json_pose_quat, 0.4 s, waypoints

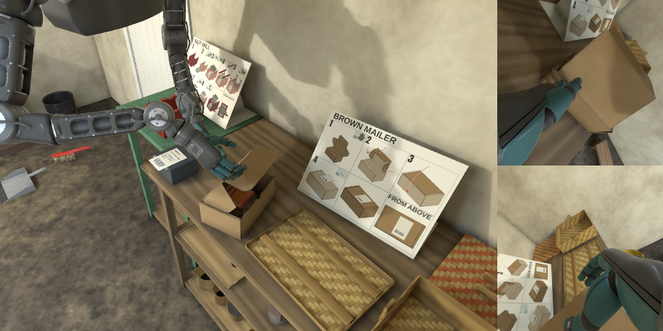R 521 -103 277, 36 78 -51, 77 -56 -30, 64, tips 15 9 124, 21 88 125, 4 86 125, -13 88 122. L 330 -46 135, 32 -90 -31, -71 -44 55, 30, tips 55 -103 74, 27 -143 96, 4 -153 102, -17 -145 98. Base. Camera 935 -673 832, -42 64 -64, 83 55 0
{"right": {"position": [0.521, -0.103, 0.277], "rotation": [0.336, -0.804, -0.329, -0.363], "gripper": 0.064, "thumb": [0.015, 0.009, 0.124], "index": [0.021, 0.088, 0.125], "middle": [0.004, 0.086, 0.125], "ring": [-0.013, 0.088, 0.122]}, "left": {"position": [0.330, -0.046, 0.135], "rotation": [0.469, 0.770, -0.244, 0.357], "gripper": 0.030, "thumb": [0.055, -0.103, 0.074], "index": [0.027, -0.143, 0.096], "middle": [0.004, -0.153, 0.102], "ring": [-0.017, -0.145, 0.098]}, "base": [0.000, 0.000, 0.000]}

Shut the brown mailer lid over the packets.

{"right": {"position": [0.512, -0.075, 0.261], "rotation": [0.183, -0.796, -0.517, -0.255], "gripper": 0.055, "thumb": [0.015, 0.013, 0.125], "index": [0.021, 0.084, 0.125], "middle": [0.004, 0.083, 0.125], "ring": [-0.013, 0.083, 0.122]}, "left": {"position": [0.335, -0.047, 0.135], "thumb": [0.056, -0.103, 0.074], "ring": [-0.017, -0.144, 0.098]}}
